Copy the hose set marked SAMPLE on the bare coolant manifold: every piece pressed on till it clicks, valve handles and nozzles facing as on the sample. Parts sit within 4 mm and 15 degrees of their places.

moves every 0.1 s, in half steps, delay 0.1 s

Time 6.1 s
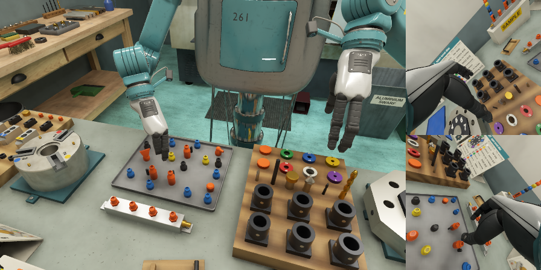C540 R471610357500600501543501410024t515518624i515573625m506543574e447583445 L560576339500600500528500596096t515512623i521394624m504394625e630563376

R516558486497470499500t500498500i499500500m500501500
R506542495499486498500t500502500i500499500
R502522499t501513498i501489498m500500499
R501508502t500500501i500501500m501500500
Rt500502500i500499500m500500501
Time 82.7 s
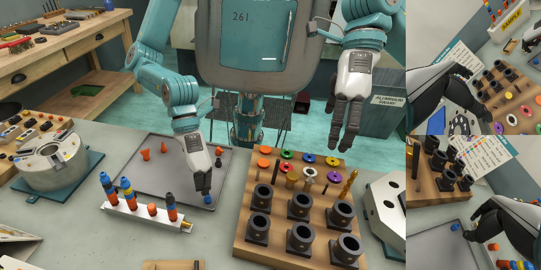C540 R495618338500600500527500404018t515524624i516570625m506543574e452577424 L560576339500600500528500596096t515512623i521394624m504394625e630563376

R510532502
R502516499
hold
R500500500
hold
R500502500t500503500i499499500
R500514500t500505500i499497500
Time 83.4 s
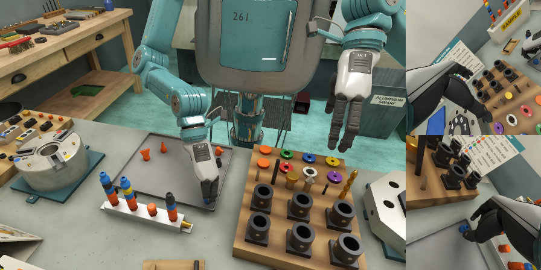C540 R499625339500600500524500403018t515524624i516570625m506543574e456579425 L560576339500600500528500596096t515512623i521394624m504394625e630563376

R498526501
R498526501t500505500i500496500
R500520500t500504500i500496500
R500510500t500504500i500496500
R500504500t500504500i500496500
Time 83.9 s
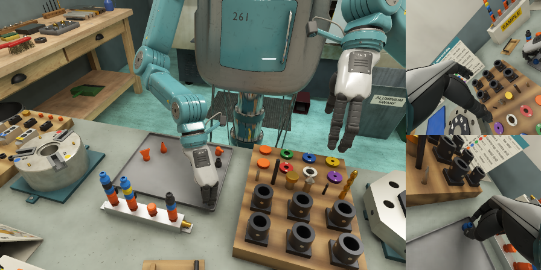C540 R499630339500600500524500403010t515530624i515566625m506543574e457580425 L560576339500600500528500596096t515512623i521394624m504394625e630563376

Rt500504500i500496500
Rt500504500i500496500
Rt500504500i501495500
R500498500t500501500i500499500
R500488500t501505498i501495498m500500499
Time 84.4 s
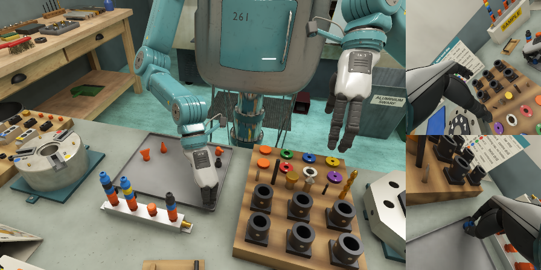C540 R499631339500600500524500403003t515535625i515561626m506543574e457580425 L560576339500600500528500596096t515512623i521394624m504394625e630563376

R497474499t501511496i502489496m500500497
R494456496t502515494i503485494
R489438490i502486495m500500497e479482483
R475424479t501514495m500500497e472472473
R460416466m500500497
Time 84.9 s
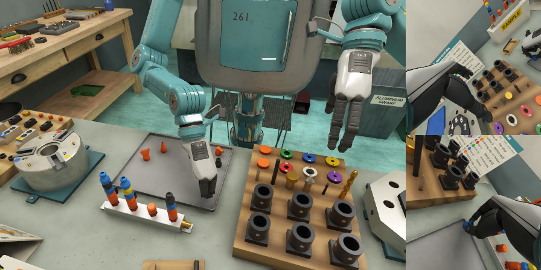C540 R498622338500600500524500403000t516536624i516560625m507544572e455578424 L560576339500600500528500596096t515512623i521394624m504394625e630563376

R445420455m500500497
R441430450m500500497
R443448454t501511496i502489496m500500497
R453462461t501506498i501493498m500500497
R465480472t501505499i501495499m500500497
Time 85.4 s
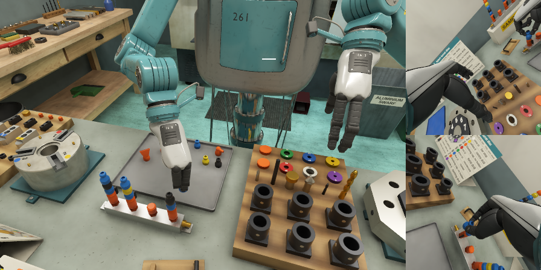C540 R484603327500600500524500403000t515536624i516560625m507544567e448568415 L560576339500600500528500596096t515512623i521394624m504394625e630563376

R479492483
R489500492t500506499m500501498
hold
hold
hold
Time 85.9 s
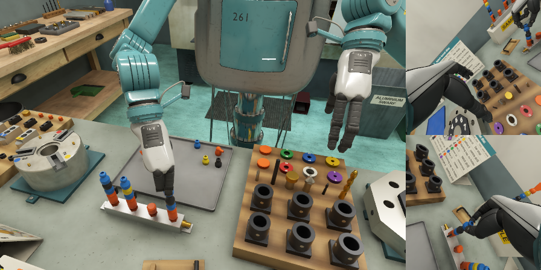C540 R479600323500600500524500403002t515536624i516560625m507545564e447565412 L560576339500600500528500596096t515512623i521394624m504394625e630563376

R501506502
R499510503
R497516504
R499520503
R499524503
